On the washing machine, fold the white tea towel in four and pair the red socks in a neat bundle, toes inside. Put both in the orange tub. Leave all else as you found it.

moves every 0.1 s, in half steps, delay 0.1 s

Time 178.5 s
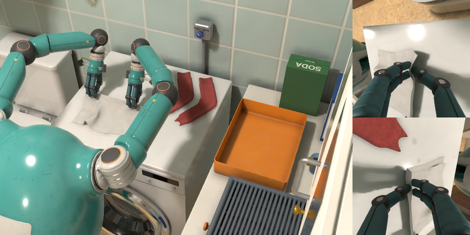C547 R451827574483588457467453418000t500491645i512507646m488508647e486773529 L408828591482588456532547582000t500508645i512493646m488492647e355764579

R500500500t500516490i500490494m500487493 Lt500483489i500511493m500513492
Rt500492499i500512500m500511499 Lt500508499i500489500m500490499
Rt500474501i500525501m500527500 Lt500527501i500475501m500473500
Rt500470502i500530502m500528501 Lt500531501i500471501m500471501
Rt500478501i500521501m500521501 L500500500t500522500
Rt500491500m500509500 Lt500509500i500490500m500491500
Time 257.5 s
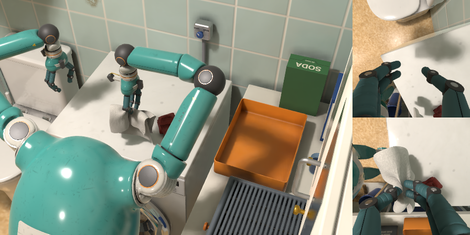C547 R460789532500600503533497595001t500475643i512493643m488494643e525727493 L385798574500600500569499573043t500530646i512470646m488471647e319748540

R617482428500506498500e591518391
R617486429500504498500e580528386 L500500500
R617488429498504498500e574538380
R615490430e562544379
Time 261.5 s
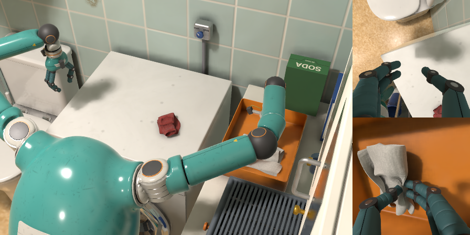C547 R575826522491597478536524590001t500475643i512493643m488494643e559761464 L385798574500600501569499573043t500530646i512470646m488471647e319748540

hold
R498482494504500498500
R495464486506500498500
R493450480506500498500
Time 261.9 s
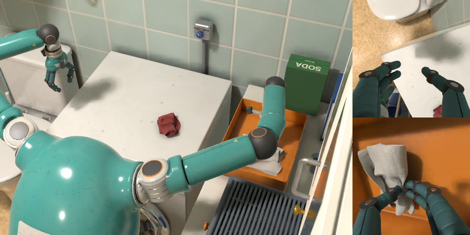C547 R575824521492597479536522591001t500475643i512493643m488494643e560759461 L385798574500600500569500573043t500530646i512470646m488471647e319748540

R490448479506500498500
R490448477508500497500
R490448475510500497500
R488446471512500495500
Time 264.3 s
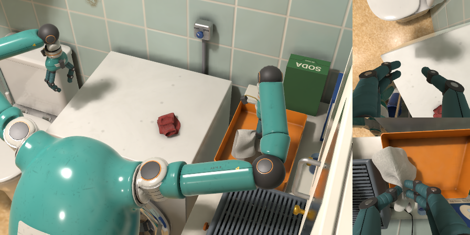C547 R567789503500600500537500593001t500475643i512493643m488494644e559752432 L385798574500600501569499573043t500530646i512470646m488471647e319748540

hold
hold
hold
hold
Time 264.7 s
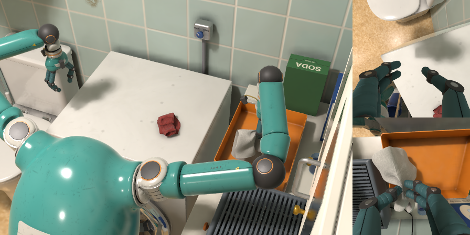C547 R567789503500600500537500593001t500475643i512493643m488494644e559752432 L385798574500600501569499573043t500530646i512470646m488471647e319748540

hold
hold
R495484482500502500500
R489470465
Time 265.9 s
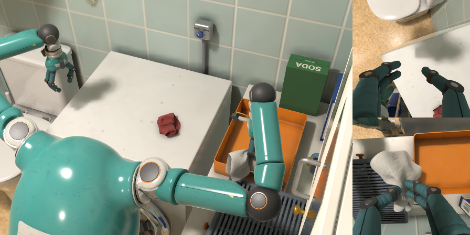C547 R557783476500600500538500593001t500475643i512493643m488494644e553758409 L385798574500600500569500573043t500530646i512470646m488471647e319749540

R502546504
R510546521
R515542537496500502500
R520540549490500503500
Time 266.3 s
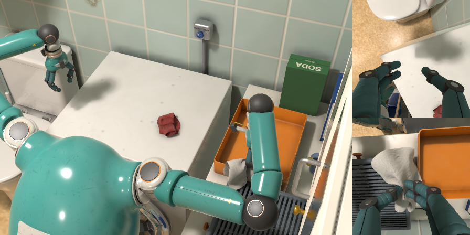C547 R557792475500600500538501593001t500475643i512493643m488494644e551758405 L385798574500600501569499573043t500530646i512470646m488471647e319749540

R524538558488500505500
R524536562490500505500
R527534564488500505500
R527532566488500505500
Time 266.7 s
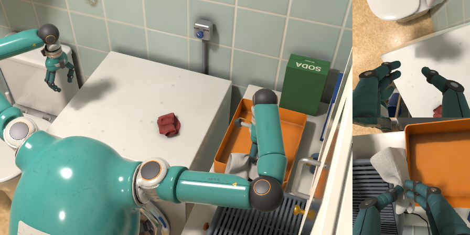C547 R562801488496599491537510592001t500475643i512493643m488494643e557755423 L385798574500600501569499573043t500530646i512470646m488471647e319749540

R527532568486500505500
R527532568486500505500
R527532564484500505500e505496596
R524534560484500505500e501502596
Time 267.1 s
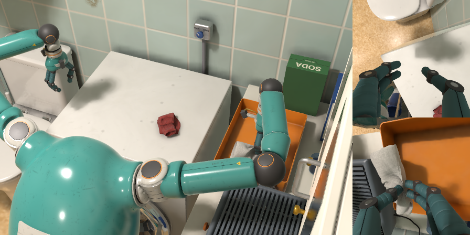C547 R567807501492598482537520591001t500475643i512493643m488494643e560755438 L385798574500600501569499573043t500530646i512470646m488471647e319749540

R522536555484500505500e497510592
R519544547482500505500
R519540543484500505500
R517536539486500505500
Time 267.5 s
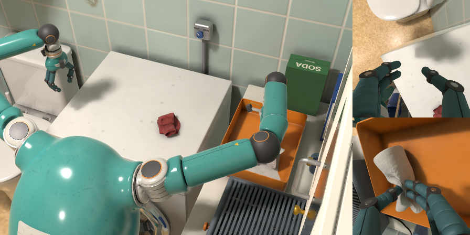C547 R572816514486594468535535587001t500475643i512493643m488494643e559758464 L385798574500600501569500573043t500530646i512470646m488471647e319748540

R515532535488500505500
R512528533488500503500
R512524529490500503500
R512522527492500503500
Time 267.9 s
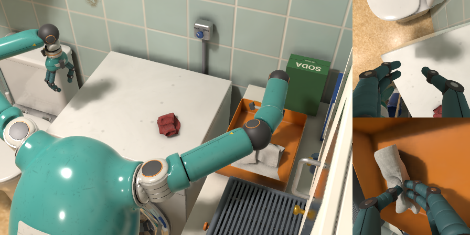C547 R575822520483590460534543583001t500475643i512493642m488494643e556763476 L385798574500600501569499573043t500530646i512470646m488471647e319748540

R507514516494500500500
hold
hold
hold
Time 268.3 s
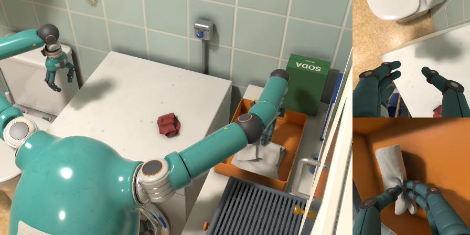C547 R576825524482588456533547581001t500475643i512493642m488494643e552767484 L385798574500600501569500573043t500530646i512470646m488471647e319748540

hold
R502498504522498492500
R504496506543498483500
R502496504551498480500
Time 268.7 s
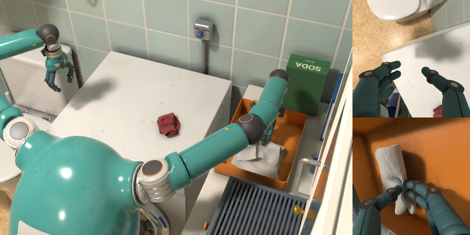C547 R577826525485591461534542584001t500475643i512493642m488494643e554765480 L385798575500600500569500573043t500530646i512470646m488471647e319748540

R500504506549500482500
R501512508539500485500e516486421
R500518506527500490500e509490451
R500516504514500495500
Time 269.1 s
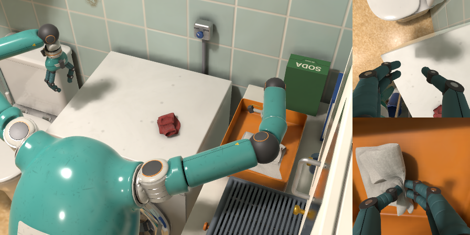C547 R578827527499600496537504593001t500475643i512493643m488494644e560759456 L385798574500600501569499573043t500530646i512470646m488471647e319748540

hold
hold
hold
hold
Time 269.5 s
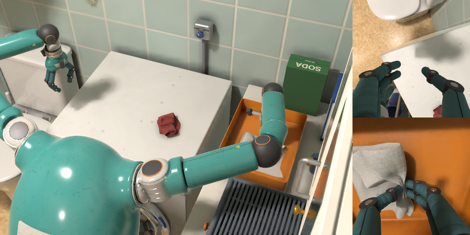C547 R578828527500600500537500593001t500476643i512493643m488494644e561759455 L385798574500600500569499573043t500530646i512470646m488471647e319748540

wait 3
R500502498
R500502496t500516495i500496496m500495495
R500500496t500499501i500523504m500522503
R500500496t500484502i500537504m500536503
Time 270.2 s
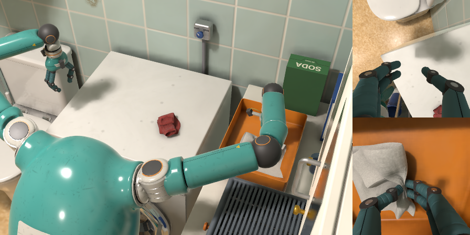C547 R578828527500600500537500593001t500477643i512496643m488496644e561759455 L385798574500600501569499573043t500530646i512470646m488471647e319748540

R500498494t500479503i500542503m500542503
R499498492i500530500m500530500
R499498492t500494500m500515499
R499500492i500506499
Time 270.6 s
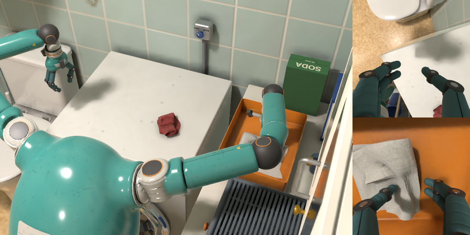C547 R578828525500600500537500593061t500459646i512537647m488537647e561759454 L385798574500600501569499573043t500530646i512470646m488471647e319748540

R499500492
R499498492
R499498492
R499500492
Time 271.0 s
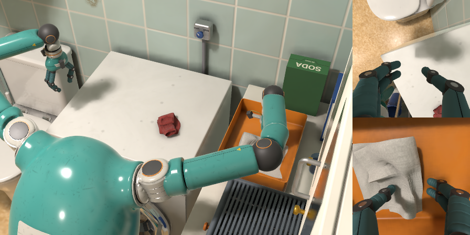C547 R577828523500600500537500593064t500459645i512541646m488540646e561759452 L385798574500600501569499573043t500530646i512470646m488471647e319748540

R499500492
R499500492
R499500490
R499500490
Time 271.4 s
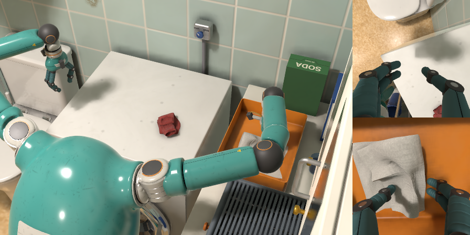C547 R577828521500600500537500593064t500459645i512541646m488540646e561759450 L385798574500600501569499573043t500530646i512470646m488471647e319748540

R499500492
R499500492
R497500492
R497500492
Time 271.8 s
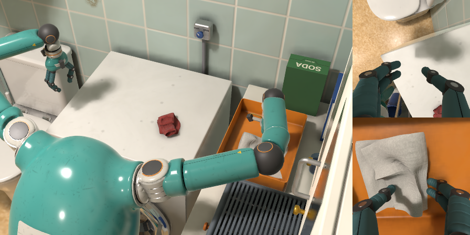C547 R577828520500600500537500593064t500459645i512541646m488540646e561758448 L385798574500600500569499573043t500530646i512470646m488471647e319748540

R499500490
R501500490
R499500492
R497500492
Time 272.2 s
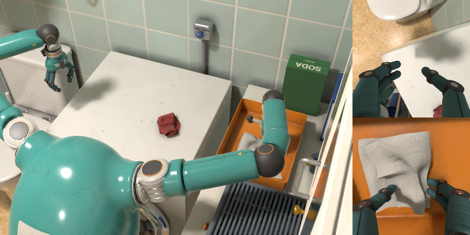C547 R577828518500600500537500593064t500459645i512541646m488540646e561758446 L385798574500600501569499573043t500530646i512470646m488471647e319748540

hold
hold
hold
R508498501504500500500t500505500i500495500m500495500
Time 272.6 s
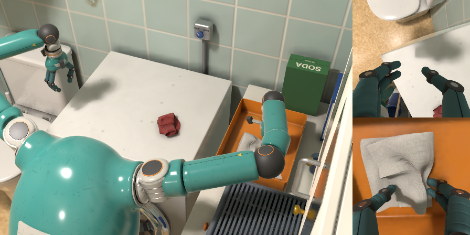C547 R577828517500600500537500593064t500459645i512541646m488540646e561758445 L385798574500600501569499573043t500530646i512470646m488471647e319748540

R512494505508500497500
R514492505508500497500t500505500i500495500m500495500
R514494505508500497500t500505500i500495500m500495500
R514496505508500497500t500505500i500495500m500495500
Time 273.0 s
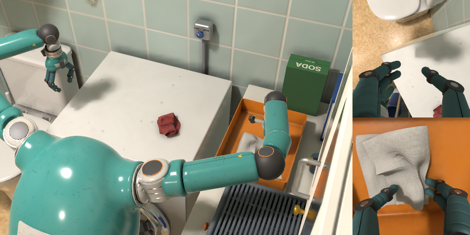C547 R580826518502600505537494593053t500464645i512535646m488535647e561758443 L385798574500600501569499573043t500530646i512470646m488471647e319748540

R514498505508500497500t500505500i500495500m500495500
R514500505508500495500t500505500i500495500m500495500
R512502505508500495500t500505500i500495500m500495500
R508502503t500505500i500495500m500495500
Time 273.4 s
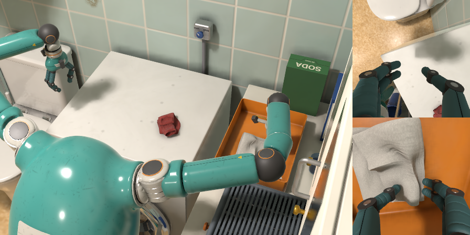C547 R582826519504599510537489592043t500470645i512530647m488530647e561758442 L385798574500600501569499573043t500530646i512470646m488471647e319748540

Rt500505500i500495500m500495500
Rt500505500i500495500m500495500
Rt500504500i500495500m500495500
Rt500504500i500495500m500495500
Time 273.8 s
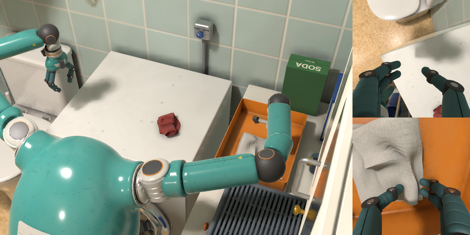C547 R583826520505599512537487592031t500476645i512524646m488524647e561758442 L385798574500600501569499573043t500530646i512470646m488471647e319748540

Rt500504500i500495500m500495500
R500502500t500504500i500495500m500495500
Rt500504500i500495500m500495500
Rt500504500i500495500m500495500
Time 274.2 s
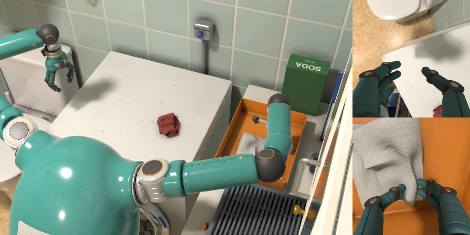C547 R583827520505599512537487592019t500481645i512518647m488517647e561758442 L385798574500600501569499573043t500530646i512470646m488471647e319748540

Rt500504500i500495500m500495500
Rt500505500i500495500m500495500
Rt500505500i500495500m500494500
Rt500505500i500494500m500494500
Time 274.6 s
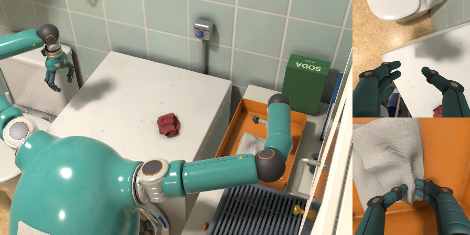C547 R583827520505599512537487592012t500484646i512514647m488514647e561758442 L385798574500600501569499573043t500530646i512470646m488471647e319748540

Rt500506500i500494500m500493499
Rt500506500i500494500m500492499
Rt500502499i500493499m500491498
Rt500501499i500493499m500496498
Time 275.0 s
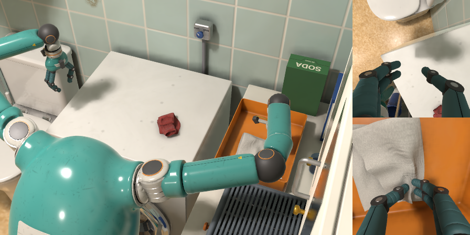C547 R583826520505599512537487592006t500487647i512508647m488512649e561758442 L385798574500600501569499573043t500530646i512470646m488471647e319748540

Ri500494500
Rt500509497i500496498m500491497
Rt500521490i500488493m500482492
Rt500530482i500480487m500474487
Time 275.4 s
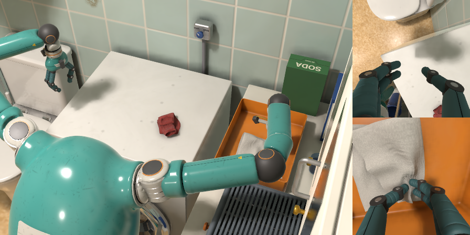C547 R583827520505599512537487592000t500489646i512505647m488507647e561758442 L385798574500600501569499573043t500530646i512470646m488471647e319748540

Rt500531481i500476486m500475486
hold
Rt500525484i500486492
hold
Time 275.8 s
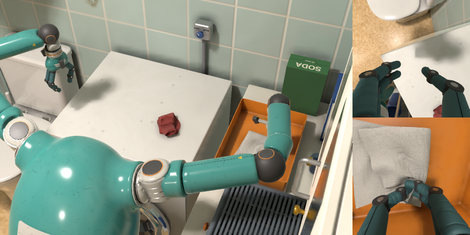C547 R583827520505599512537487592000t500494643i512495642m488506646e561758442 L385798574500600501569499573043t500530646i512470646m488471647e319748540

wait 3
R500488496486500505500
R497474492473500510500
R495472488467500514500
R493478482465500515500
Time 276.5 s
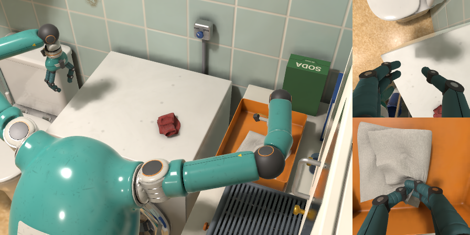C547 R583824518501600502537498593000t500494643i512495642m488506646e561758446 L385798574500600501569499573043t500530646i512470646m488471647e319748540

R490488475465500513500
R486496471467500512500
R486500471471500512500e495498536
R488502475475500510500m500476487e494498527
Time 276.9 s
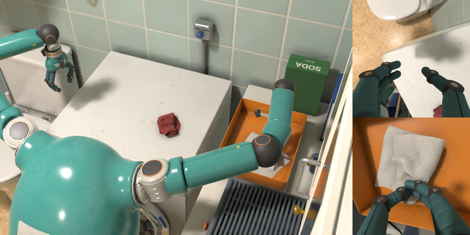C547 R580821513491597477536525590000t500494643i512495642m488506646e560759456 L385798574500600501569499573043t500530646i512470646m488471647e319748540

R493500484484500505500e497502516
Re500506504
hold
hold
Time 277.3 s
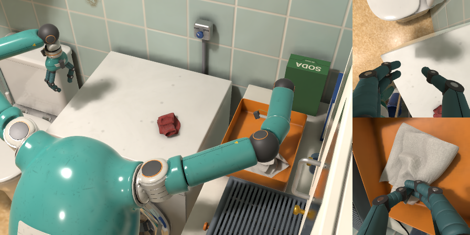C547 R579821509486593465534537586000t500495643i512495642m488506646e560759460 L385798574500600501569499573043t500530646i512470646m488471647e319748540

hold
hold
R498510498498500500500
R494518494496500502500
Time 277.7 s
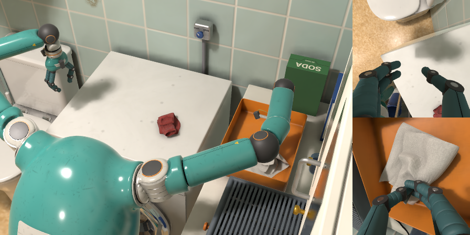C547 R579821509486593465534537586000t500495643i512495642m488506646e560759460 L385798574500600501569499573043t500530646i512470646m488471647e319748540

R492522495494502502500
R494520494
R496512496498500500500
hold
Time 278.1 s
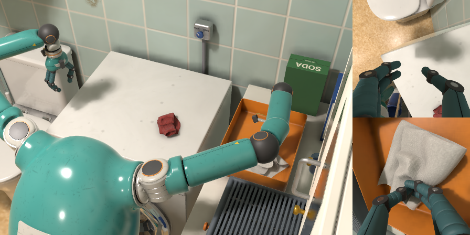C547 R577826508485591462534540585000t500495643i512495642m488506646e560761460 L385798574500600500569500573043t500530646i512470646m488471647e319748540

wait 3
Ri500488492m500477487
Rt500515491i500497497m500486492
Rt500495499i500516502m500505498
Rt500481502i500524503m500518500
Rt500477503m500520501
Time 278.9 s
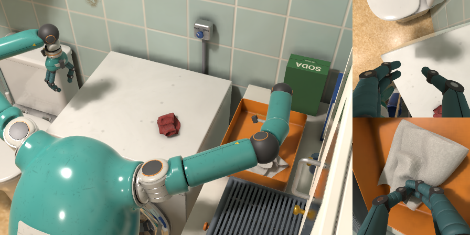C547 R577826508485591462534540585000t500494643i512499643m488507646e560761460 L385798574500600501569499573043t500530646i512470646m488471647e319748540

Ri500519503
Rt500493501i500513502m500507501
Rt500499500i500511501m500502500
R500498502
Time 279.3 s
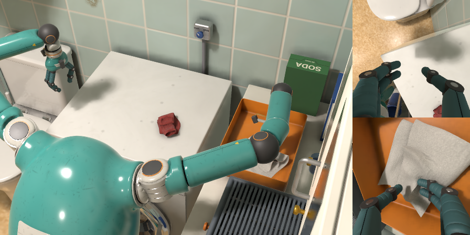C547 R577826508485591462534540585034t500473646i512522646m488526647e560761460 L385798574500600501569499573043t500530646i512470646m488471647e319748540

R502482506506500498500i500505500
R505462510514500495500i500501500
R507450512522500492500i500498500
R507446512527500490500i500497500
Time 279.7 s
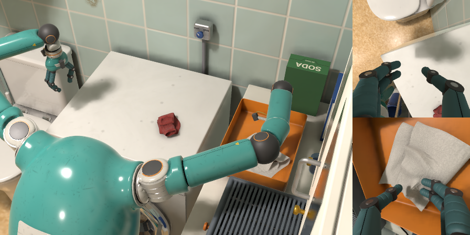C547 R577822509487593467535536587037t500473645i512529647m488526647e560759458 L385798574500600500569500573043t500530646i512470646m488471647e319748540

R507448510531500488500i500497500
R505458508529500488500
R502476506518500493500
hold
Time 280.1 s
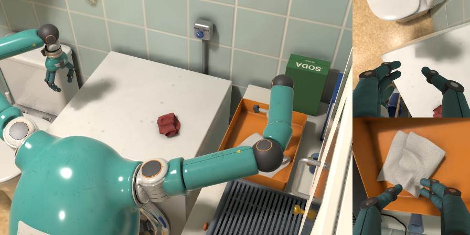C547 R579811512496599489537512592035t500473645i512526647m488526647e560755446 L385798574500600501569499573043t500530646i512470646m488471647e319748540

hold
hold
R498502498502504500500t500496500i500505500m500504500
R496506498502508498500t500487500i500513500m500513500
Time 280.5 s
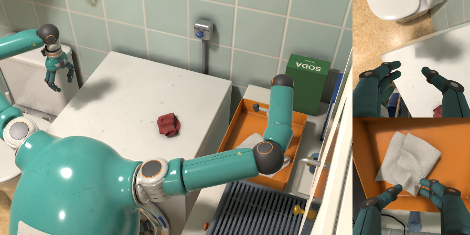C547 R579810512496599490537511592035t500473645i512526647m488526647e560755446 L385798574500600500569500573043t500530646i512470646m488471647e319748540

R496508496502510498500t500480500i500521500m500520500
R496508498502510498500t500475500i500525500m500525500
R496506498504510498500t500474500i500527500m500527500
R496506498504510498500t500472499i500522500m500527499
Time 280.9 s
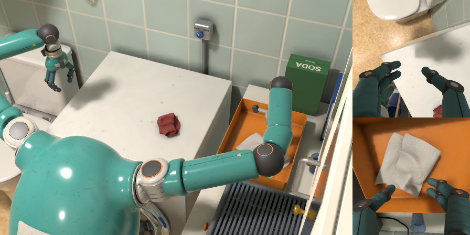C547 R578812512497600492543509590074t500454646i512545647m488545647e560755445 L385798574500600501569499573043t500530646i512470646m488471647e319748540

R496506496502510500500t500480500i500517500m500520499
R496508498502510500500t500490500i500513499
R496508498502510498500t500496500
R496506498504510498500m500501500
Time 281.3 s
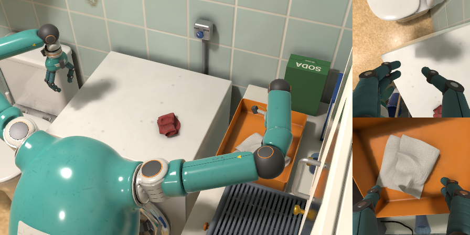C547 R577813511497600494550507586126t500426646i512571647m488573646e560756443 L385798574500600501569499573043t500530646i512470646m488471647e319748540

R496506498504510498500
R496506498502510498500
R496508498502510498500
R496508498504510498500t500501500
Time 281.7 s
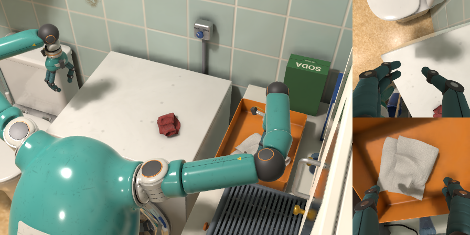C547 R576815511499600496556504583126t500424646i512575646m488574646e560756441 L385798574500600501569499573043t500530646i512470646m488471647e319748540

R496506496504508498500
R496506496502508498500
R496506498502510498500
R496508498502510498500
